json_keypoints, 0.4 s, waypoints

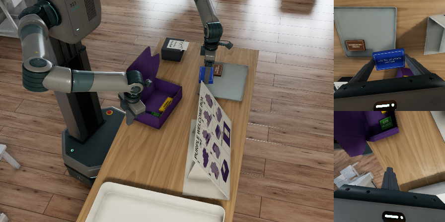R 592 -302 171, -21 -2 -98, 92 -34 -19, 0. L 709 180 129, -7 -3 -100, 44 -90 0, 108. Base. Camera 1326 -1055 1345, -39 55 -73, 84 54 -4
{"right": {"points": [617.5, -299.7, 288.5, 583.1, -298.1, 173.1, 601.5, -305.0, 169.3]}, "left": {"points": [717.0, 184.0, 248.5, 736.6, 122.4, 128.8, 680.7, 237.7, 128.9]}, "base": [0.0, 0.0, 0.000]}

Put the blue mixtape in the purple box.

{"right": {"points": [617.3, -299.8, 288.9, 582.7, -298.1, 173.5, 601.7, -305.2, 169.5]}, "left": {"points": [603.3, 59.7, 258.4, 605.1, -0.3, 138.8, 581.9, 115.5, 138.7]}, "base": [0.0, -0.2, 0.000]}
